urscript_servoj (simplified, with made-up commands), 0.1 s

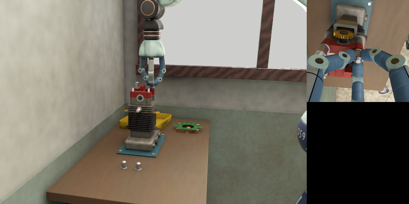R joints 19 39 78 2 57 -168, 551 -193 234, -1 0 -100, -85 53 0, 8, tips 0 -12 146, 11 6 146, -10 6 146. Torso joints 299. Base. Camera 520 792 411, 2 -97 -25, -100 -3 1
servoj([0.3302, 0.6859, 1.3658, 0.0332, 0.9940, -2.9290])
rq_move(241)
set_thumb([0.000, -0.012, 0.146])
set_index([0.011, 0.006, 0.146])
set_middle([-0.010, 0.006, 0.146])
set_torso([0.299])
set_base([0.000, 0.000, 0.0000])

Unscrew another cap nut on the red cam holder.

servoj([0.3295, 0.6830, 1.3713, 0.0331, 0.9915, -2.9285])
rq_move(255)
set_thumb([0.000, -0.009, 0.144])
set_index([0.007, 0.004, 0.144])
set_middle([-0.006, 0.004, 0.144])
